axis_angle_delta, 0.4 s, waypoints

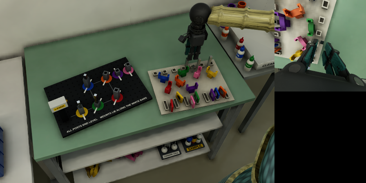R 745 -296 896, 0 0 -100, 95 -33 0, 25. Camera 82 354 1849, 51 -27 -81, -49 -87 -1

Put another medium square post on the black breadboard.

position: 0.1 0.1 -2.9; rotation: -0.10 -0.18 0.98 1.9
